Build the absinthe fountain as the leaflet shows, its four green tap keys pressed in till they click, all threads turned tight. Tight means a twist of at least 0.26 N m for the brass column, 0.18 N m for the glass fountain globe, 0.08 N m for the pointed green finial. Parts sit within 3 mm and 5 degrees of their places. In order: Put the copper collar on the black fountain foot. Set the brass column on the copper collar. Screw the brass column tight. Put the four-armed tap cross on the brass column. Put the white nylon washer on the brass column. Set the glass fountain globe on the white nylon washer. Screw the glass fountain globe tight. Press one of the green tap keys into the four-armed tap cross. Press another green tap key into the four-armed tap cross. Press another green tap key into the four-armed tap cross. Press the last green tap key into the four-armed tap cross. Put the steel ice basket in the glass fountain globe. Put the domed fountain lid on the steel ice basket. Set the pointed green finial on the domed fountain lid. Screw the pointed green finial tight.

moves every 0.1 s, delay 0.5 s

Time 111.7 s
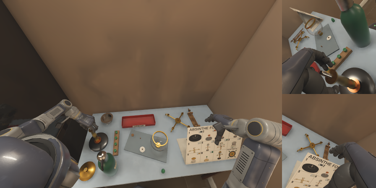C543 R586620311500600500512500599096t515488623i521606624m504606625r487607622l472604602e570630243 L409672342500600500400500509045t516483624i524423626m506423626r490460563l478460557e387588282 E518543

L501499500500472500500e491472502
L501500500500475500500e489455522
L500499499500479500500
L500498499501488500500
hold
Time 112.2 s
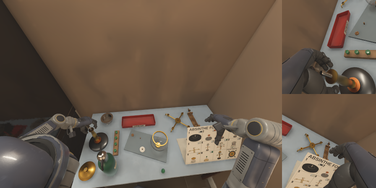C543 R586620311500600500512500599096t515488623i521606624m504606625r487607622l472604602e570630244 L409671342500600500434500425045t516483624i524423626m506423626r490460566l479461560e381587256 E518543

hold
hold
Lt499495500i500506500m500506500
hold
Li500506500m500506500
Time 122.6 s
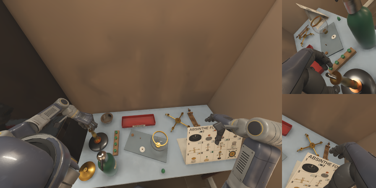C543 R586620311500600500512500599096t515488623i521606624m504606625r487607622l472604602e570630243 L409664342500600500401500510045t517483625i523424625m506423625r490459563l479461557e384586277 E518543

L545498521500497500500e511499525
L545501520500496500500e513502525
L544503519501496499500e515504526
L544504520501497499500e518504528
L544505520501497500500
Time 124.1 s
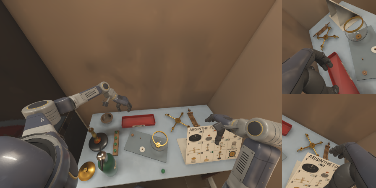C543 R586620311500600500512500599096t515488623i521606624m504606625r487607622l472604602e570630243 L469654371500600499400500493044t515483624i523424625m506424625r490460566l479460559e405582309 E518543

hold
R499490494
R497479487
R496477484 L500499498
R496480485e522491501
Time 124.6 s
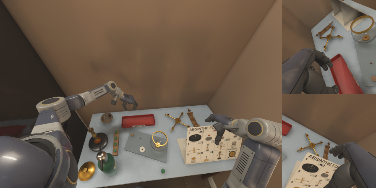C543 R586620311500600500512500599096t515488623i521606624m504606625r487607622l472604602e569630243 L477655375500600500400500491044t515483624i523424625m506424625r490460566l479460559e411583314 E518543

R496481486e543487488
R496486484e546485481
R496504480e520499474
R495520480e489514469
R495528486e472520471
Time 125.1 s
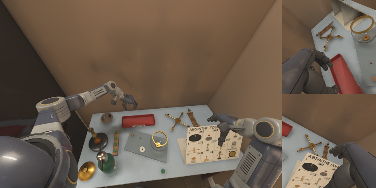C543 R585613307500600500512500599096t515488623i521606624m504606625r487607622l472604602e572628246 L477655375500600500400500491044t515483624i523424625m506424625r490460566l479460559e410583314 E518543

R497528494
R498518498
hold
hold
hold
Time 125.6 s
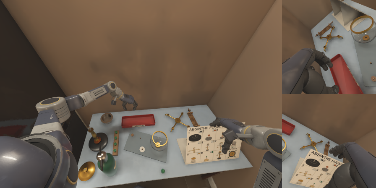C543 R582612298500600500512500599096t515488623i521606624m504606625r487607622l472604602e583627235 L477655375500600500400500491044t515483624i523424625m506424625r490460566l479460559e410583314 E518543

hold
hold
R500499498
R501500498
hold
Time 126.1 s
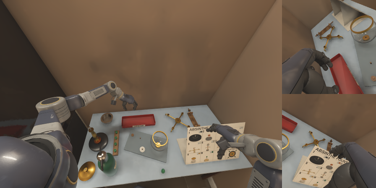C543 R581620297500600500512500599096t515488623i521606624m504606625r487607622l472604602e575632228 L477655375500600500400500491044t515483624i523424625m506424625r490460566l479460559e411583314 E518543

hold
hold
B500499500
B502494500
B506486500
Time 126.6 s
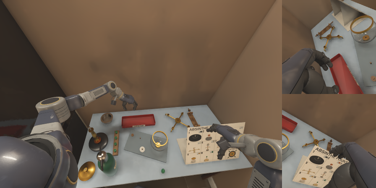C543 R581620297500600500512500599096t515488623i521606624m504606625r487607622l472604602e575632228 L477655375500600500400500491044t515483624i523424625m506424625r490460566l479460559e411583314 E518543

B511475500
B514465500
B518457500
B521451500
B522446500
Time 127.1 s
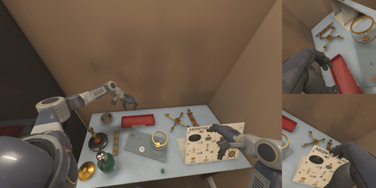C543 R582620297500600500512500599096t515488623i521606624m504606625r487607622l472604602e575632228 L478655375500600500400500491044t515483624i523424625m506424625r490460566l479460559e411583314 E518543

B523443501
B524441501
R499499498 B525441500
B524443500
B522447500
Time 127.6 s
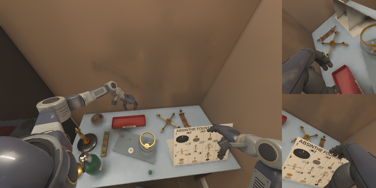C543 R582620297500600500512500599096t515488623i521606624m504606625r487607622l472604602e572632228 L478655375500600500400500491044t515483624i523424625m506424625r490460566l479460559e408583314 E518543

B519453500
B517460500
B513468500
B509477500
B505487500
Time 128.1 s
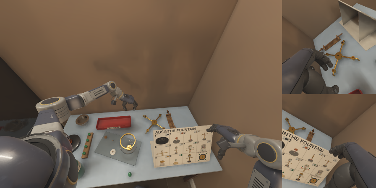C543 R581620297500600500512500599096t515488623i521606624m504606625r487607622l472604602e571632228 L477655375500600500400500491044t515483624i523424625m506424625r490460566l479460559e407583313 E518543

hold
hold
B500500500
R499502499 L500502499
R503507499e501506501 L502506499e502507502
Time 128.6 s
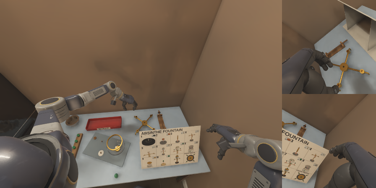C543 R581620296500600500512500599096t515488623i521606624m504606625r487607622l472604602e572632228 L476654375499600500400499491044t515483624i523424625m506424625r490460566l479460559e408583313 E518543

R504513499e503513502 L503511499e501513501
R501518499e503518502 L501516499e501518501
R499521499e499521500 L499521499e502522501
R499525498e495522497 L499525499e503524500
R499524498e495522497 L499524499e503524501
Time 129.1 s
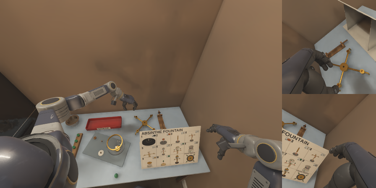C543 R582620297500600500512500599096t515488623i521606624m504606625r487607622l472604602e575632228 L478655375500600500400500491044t515483624i523424625m506424625r490460566l479460559e411583314 E518543

R500521499e499520500 L500521498e502521501
R501519499e501519501 L501519498e501520501
R501518499e503519501 L501517499e501519501
R500519499e502519501 L500518499e501520501
R500520499e500520500 L500519499e501521501
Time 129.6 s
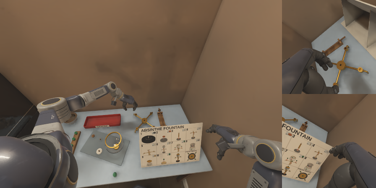C543 R581621297500600500512500599096t515488623i521606624m504606625r487607622l472604602e573632227 L477656375500600500400500491044t515483624i523424625m506424625r490460566l479460559e411583314 E518543

R500519498e501519501 L500518499e501520501
R500519498e502519501 L500518499e501520501
R500519499e501520501 L500519498e501520501
R500519499e501520501 L500519498e501520501
R500520499e500520500 L500520499e502521501
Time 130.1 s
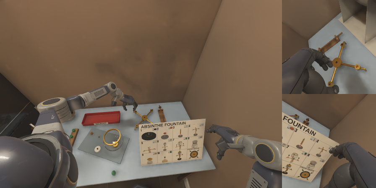C543 R581622297500600500512500599096t515488623i521606624m504606625r487607622l472604602e573631227 L477656375500600500400500491044t515483624i523424625m506424625r490460566l479460559e411582314 E518543

R500519499e501519501 L500519499e502520501
R500519499e501519501 L500519499e502520501
R500519499e501519501 L500518499e501520501
R501519499e501519501 L500518499e501520501
R501516498e504518502 L500516499e501518501
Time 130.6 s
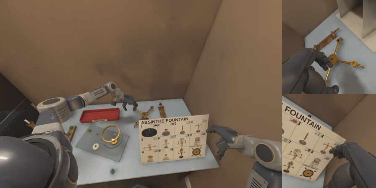C543 R581621297500600500512500599096t515488623i521606624m504606625r487607622l472604602e573631227 L477656375500600500400500491044t515483624i523424625m506424625r490460566l479460559e411582314 E518543

R500512498e509516505 L500511499e499515501
R500506499e507509504 L500505499
L500501499
hold
hold
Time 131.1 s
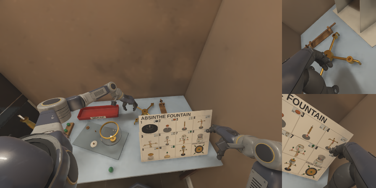C543 R582621297500600500512500599096t515488623i521606624m504606625r487607622l472604602e573631227 L477656375500600500400500491044t515483624i523424625m506424625r490460566l479460559e411583314 E518543

hold
L514500502t500504500i500495500m500496500
L528500506t500512500i500487500m500487500
L537500508t500516500i500484500m500484500
L540499508e531500516
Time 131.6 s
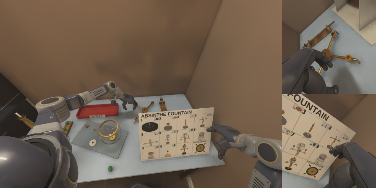C543 R581620297500600500512500599096t515488623i521606624m504606625r487607622l472604602e575632229 L477654375500600500400500491044t515483624i523424625m506424625r490460566l479460559e410582314 E518543

L538499507e531498515
L534499507e531498513
L530499506
L525499505
L514500502
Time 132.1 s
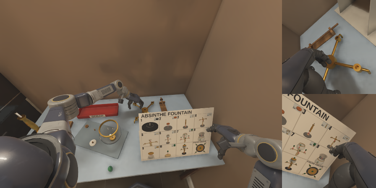C543 R581620297500600500512500599096t515488623i521606624m504606625r487607622l472604602e575632228 L490655378500600500400500491071t515496625i523410626m506410625r490460566l479460559e418583318 E518543

hold
hold
hold
hold
hold
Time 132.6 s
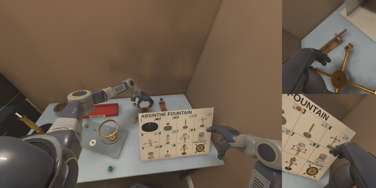C543 R581620297500600500512500599096t515488623i521606624m504606625r487607622l472604602e574632228 L507655382500600500400500491078t515500624i523407625m506407625r490460566l479460559e434583324 E518543

L499500499
hold
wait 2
L499512500t500494500i500505500m500505500
L499525500
L500528499t500495500i500505500m500505500
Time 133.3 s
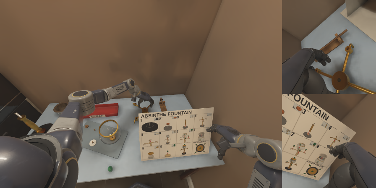C543 R581620297500600500512500599096t515488623i521606624m504606625r487607622l472604602e574632228 L507655382500600500400500491078t515500624i523407625m506407625r490460566l479460559e434583324 E518543

L500523500t500495500i500505500m500505500
L500515499t500495500i500505500m500505500
L499509499t500495500i500505500m500505500
Lt500495500i500505500m500505500
L500500499t500496500i500505500m500505500
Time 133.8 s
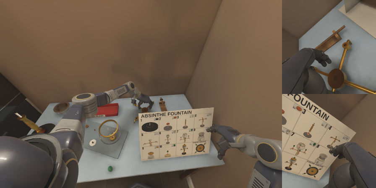C543 R581620297500600500512500599096t515488623i521606624m504606625r487607622l472604602e574632228 L506662382500600500400500491069t515495624i523411625m506411625r490460566l479460559e437586324 E518543

Lt500496500i500505500m500505500
Lt500496500i500505500m500505500
Lt500496500i500505500m500505500
Lt500501500i500505500m500505500
Lt500496500i500502500m500502500
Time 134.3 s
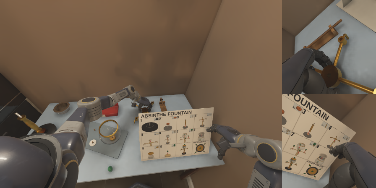C543 R581620297500600500512500599096t515488623i521606624m504606625r487607622l472604602e574632228 L506669382500600500400500491054t515488624i523419625m506419625r490460566l479460559e441591323 E518543

Lt501485498i500506499m500505498r500499498l500500498
Lt502474495i499509498m500509497r500500497
Lt502473494i499511497m500511496r500500497l501500497
Lt502473493i498514497m500513496r500500497
Lt502473494r500500497l501499498
Lr500500497l500499498
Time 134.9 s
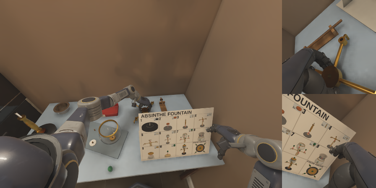C543 R581620297500600500512500599096t515488623i521606624m504606625r487607622l472604602e574632228 L506669382500600500400500491047t515487624i524425626m506425626r490460566l479460559e441591323 E518543

Lr500500497l500500498
Ll500500498
L500498498r500499497l500499498
hold
hold
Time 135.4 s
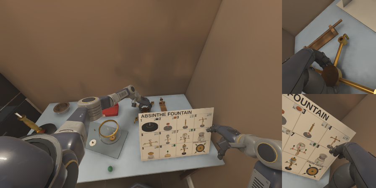C543 R581620297500600500512500599096t515488623i521606624m504606625r487607622l472604602e574632228 L506669382500600500400500491043t515483624i524425625m506425625r490460561l479460555e441591322 E518543

Lr499499499l500499498
hold
L499494499e499495503
L499486499r500499499e495491503
L496480500e491489502
L490476501
L480476503
